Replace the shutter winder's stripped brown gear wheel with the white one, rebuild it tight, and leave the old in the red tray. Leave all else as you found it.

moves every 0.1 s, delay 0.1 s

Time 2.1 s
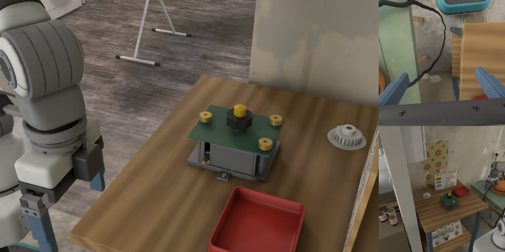C534 R462606350500600500532500595110e405517416

hold
B504500500
B515500500
B526500500
B531500500
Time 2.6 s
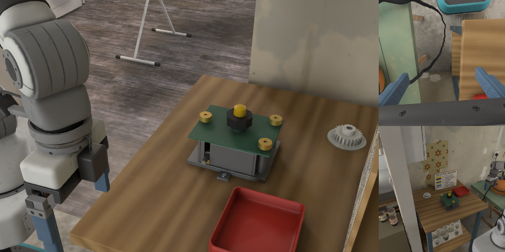C534 R465606348500600500532500595110e407517415

B528500500
B518500500
hold
hold
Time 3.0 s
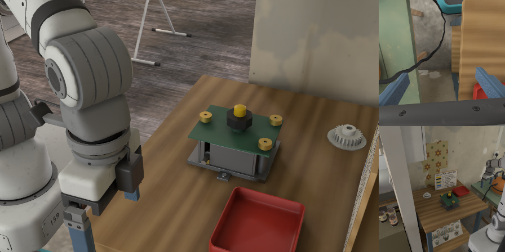C534 R475607345500600500532500595110e417517412

hold
hold
hold
hold
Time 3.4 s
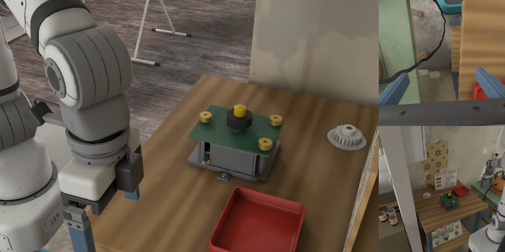C534 R475606345500600500532500595110e418517411

R506489513500500500460
R513477527500501500460
R518468538500501500460
R520466541500501500460
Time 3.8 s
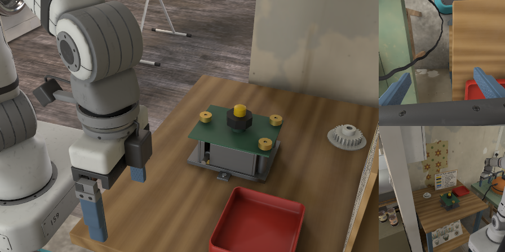C534 R478600353500600499533500594099e416516415

R521467542500501500460
R521469545500501500460
R522474546501501500465
R523477548501501500500
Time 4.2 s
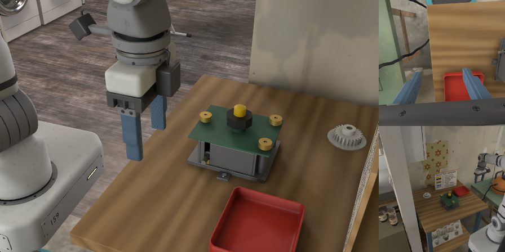C534 R487587371500600499534501594063e411516421

R524482550501501500500
R524486551
R525491551501501500500
R525494552
